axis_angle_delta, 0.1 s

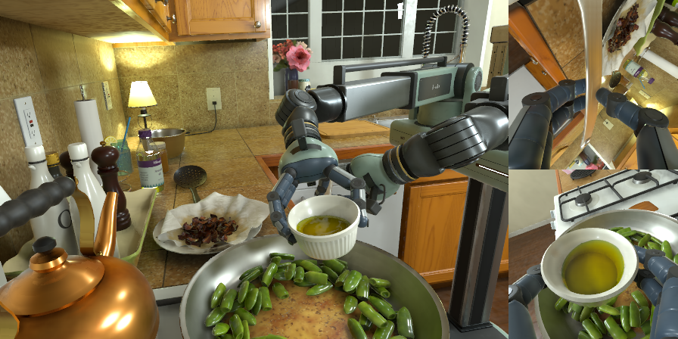R 646 385 157, 11 86 -50, 96 -23 -18, 78, tips 0 -51 146, 12 47 146, -12 42 146. L 568 199 114, 51 -67 -54, 67 -8 74, 5, tips 0 11 144, 12 -9 145, -12 -12 146. Camera 794 776 370, -15 -94 -31, -98 17 -5

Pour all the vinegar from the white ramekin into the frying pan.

right position: -1.7 1.1 -0.3; rotation: -0.14 0.71 -0.69 2.1; gripper: 6.4; thumb: 0.0 1.4 0.0; index: 0.0 -1.3 -0.1; middle: 0.0 -1.1 -0.1
left position: 0.0 0.0 0.0; rotation: 0.45 0.87 -0.21 0.2; gripper: 0.0; thumb: 0.0 -0.7 -0.3; index: 0.0 0.8 -0.3; middle: 0.0 1.1 -0.4
